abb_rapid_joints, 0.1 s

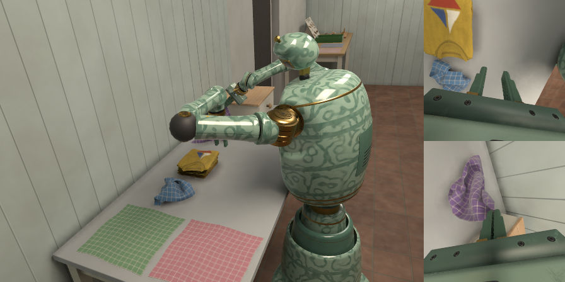R joints 121 50 -115 111 70 -64 2, 630 -232 978, 72 5 -69, 69 4 72, 2. L joints 117 50 -95 130 133 -101 30, 392 166 972, 1 -8 -100, -99 -15 0, 31. Torso joints 248. Base. Camera -319 1124 1558, 56 -71 -43, -81 -58 -9
T_ROB_R: MoveAbsJ [120.5,50.2,-114.5,111.5,69.5,-64.3,1.6], vmax, fine, tool0;
T_ROB_R: g_MoveTo 1.9;
T_ROB_L: MoveAbsJ [116.6,49.9,-95.0,130.2,132.7,-101.2,29.5], vmax, fine, tool0;
T_ROB_L: g_MoveTo 31.2;
Set_torso [248.0];
Set_base [0.0,0.0,0.0];

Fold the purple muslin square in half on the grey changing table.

T_ROB_R: MoveAbsJ [126.7,48.3,-114.1,112.7,79.3,-69.3,1.9], vmax, fine, tool0;
T_ROB_R: g_MoveTo 3.9;
T_ROB_L: MoveAbsJ [116.6,49.9,-95.0,130.3,132.7,-101.2,29.5], vmax, fine, tool0;
Set_base [0.1,0.1,0.0];
